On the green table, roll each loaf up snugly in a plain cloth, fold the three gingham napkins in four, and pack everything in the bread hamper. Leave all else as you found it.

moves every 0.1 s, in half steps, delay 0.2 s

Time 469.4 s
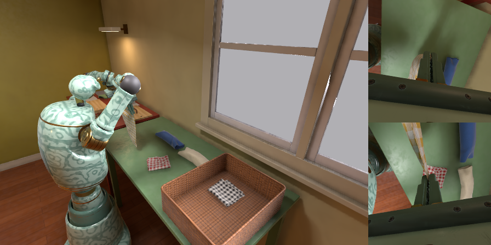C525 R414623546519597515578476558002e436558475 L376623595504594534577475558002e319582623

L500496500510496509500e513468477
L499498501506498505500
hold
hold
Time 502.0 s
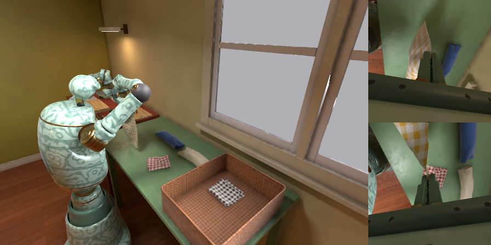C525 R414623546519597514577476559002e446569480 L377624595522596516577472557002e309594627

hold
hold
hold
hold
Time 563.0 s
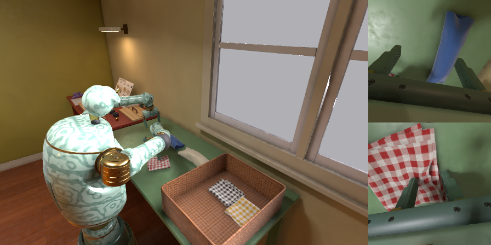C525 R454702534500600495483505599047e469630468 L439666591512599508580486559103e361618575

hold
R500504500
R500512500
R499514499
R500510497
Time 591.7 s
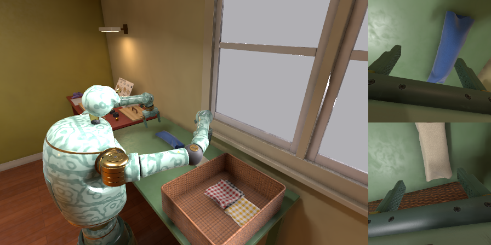C525 R524664507498599516580492560098e506623428 L440666591512599508580486559103e361618575

R487556561501500499500
R489546547
R493534531
R498518514
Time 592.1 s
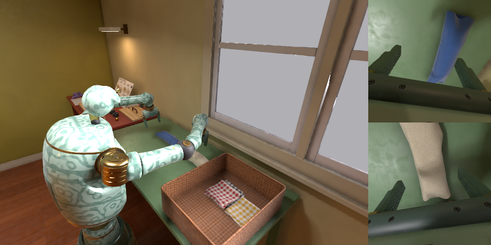C525 R521675521498599516580492560101e497627443 L440666591512599508580486559103e361618575

hold
hold
hold
R499512501
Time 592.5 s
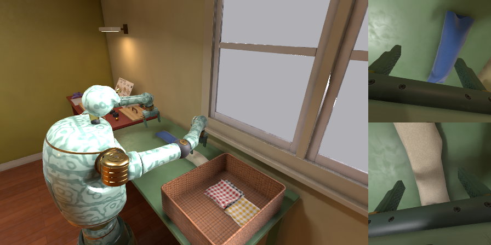C525 R520679524499599517580491560101e493628448 L440666591512599508580486559103e361618575

R497526503499500499500
R496538502
R494546503
R494548503
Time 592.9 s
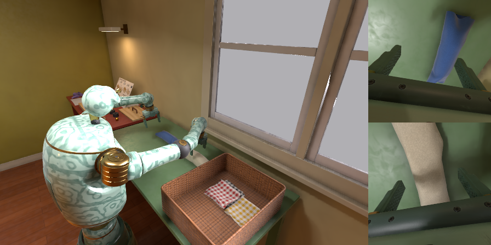C525 R520683525499599516580491560101e492629449 L439666591512599508579486559103e361618575

R494550503
R494548503
R494548503500502500500
R497536503
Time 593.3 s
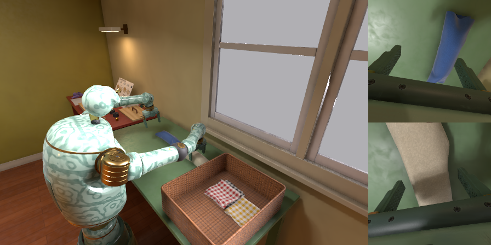C525 R519694525499599516580491560101e490634451 L439666591512599508580486559103e361618575

R499526501
R499512501
hold
R499498499
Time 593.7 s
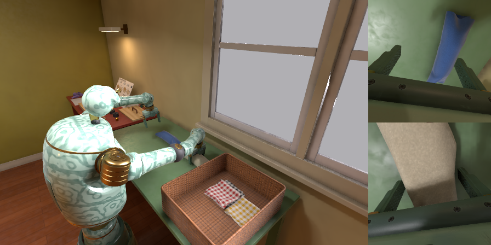C525 R518701526499599516580491559101e486638453 L439666591512599508580486559103e361618575

hold
hold
R500498500500500500497
hold
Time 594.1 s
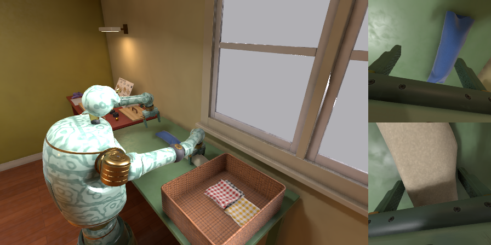C525 R518701526499599516580491559101e486638453 L439666591512599508580486559103e361618575

hold
R499498499500500500497
hold
R500500497500500500497
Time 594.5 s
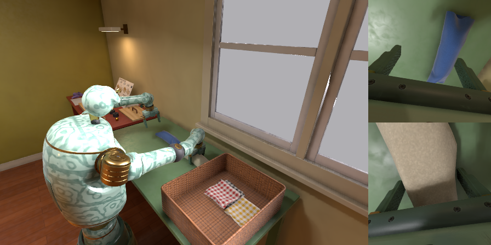C525 R518701526499599516580491559095e486638454 L439666591512599508580486559103e361618575

hold
R500500500500500500497
hold
R499498499501500499497
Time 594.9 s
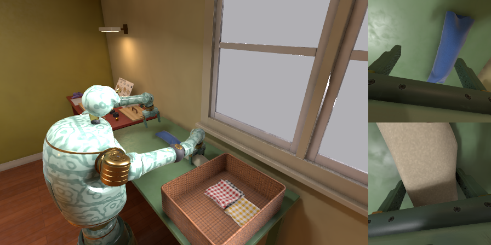C525 R518701526499599516580491559089e486638453 L439666591512599508580486559103e361618575

R499498499
R500498497500500500497
hold
R499498501500500500497
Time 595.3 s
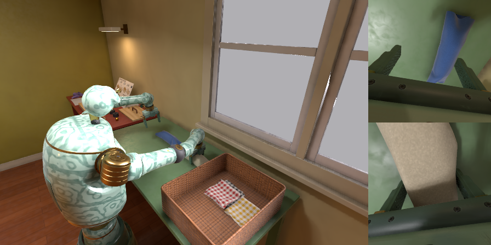C525 R518701526500599516580491559083e486638453 L440666591512599508580486559103e361618575

hold
R499500499500500500497
hold
R499498499500500500497
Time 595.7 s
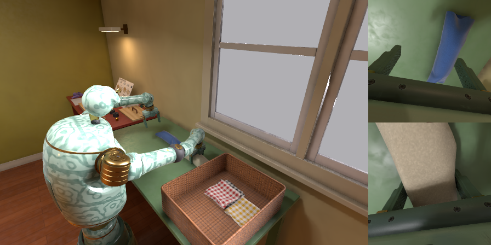C525 R518701526499599516580491559077e486638453 L439666591512599508580486559103e361618575

R500498500
R500498500500500500497
hold
R499498499500500500497
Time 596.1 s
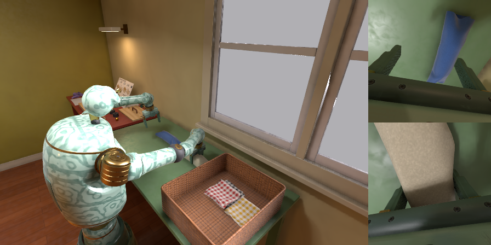C525 R518701526499599516580491559072e486638453 L439666591512599508580486559103e361618575

hold
hold
R500498500500500500496
R500498500500500500508
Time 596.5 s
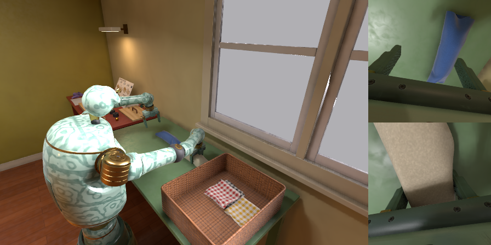C525 R518701526499599516580491559072e486638453 L440666591512599508580486559103e361618575

R499498499
hold
hold
hold
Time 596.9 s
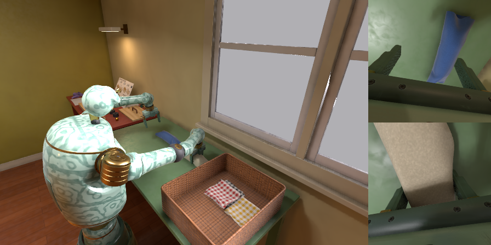C525 R518701526499599516580491559072e486638453 L439666591512599508580486559103e361618575

R499490499
R499480499
R499470499501500501500
R499464499e512496490
R497462497
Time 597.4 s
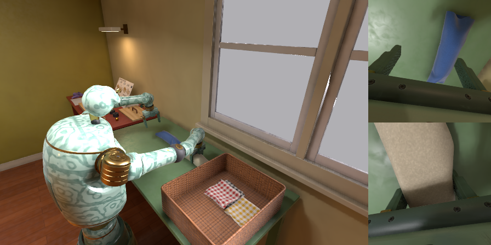C525 R518700526499599516580491559071e487637452 L440666591512599508580486559103e361618575

R497462497
R497462497500498500500
R496464496
R494464495
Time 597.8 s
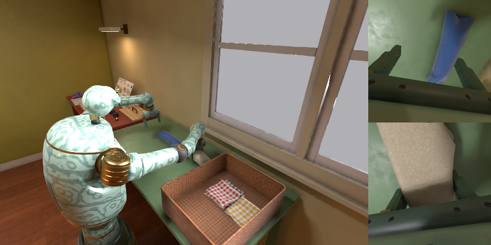C525 R518692526499599516580491559071e490636450 L440666591512599508580486559103e361618575

R494462495
R494464495
R493464496
R494472497
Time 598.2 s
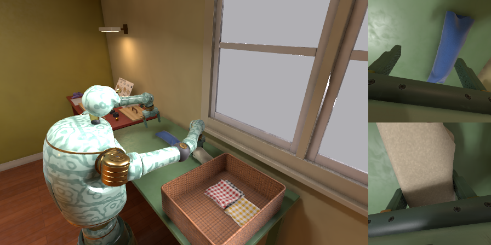C525 R517685525499599516580491560071e492633448 L440666591512599508580486559103e361618575

R496480496
hold
R499494499
hold
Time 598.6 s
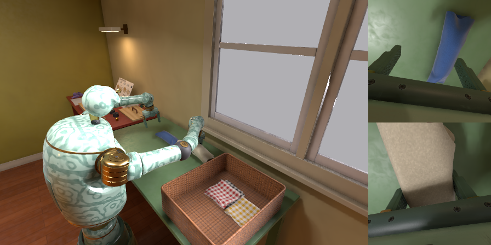C525 R516679524499599516580491560071e494630447 L439666591512599508579486559103e361618575

hold
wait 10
R499494499
R499478499
R498458496500502500500
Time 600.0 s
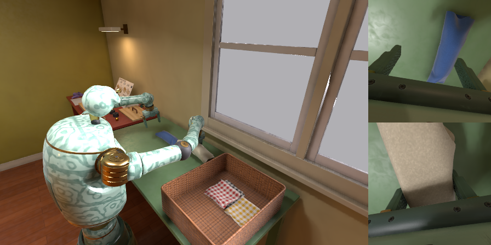C525 R516679524498599516580491560071e494630447 L440666591512599508580486559103e361618575

R495442493
R494434489
R491430483500506500500
R492430476500512500500
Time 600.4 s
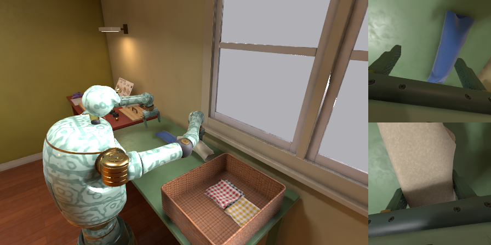C525 R515670524499599516580491559071e495626446 L440666591512599508580486559103e361618575

R496438463500518500500
R501446452501522501500e528488455
R503456443501524501500
R506466437500524500500
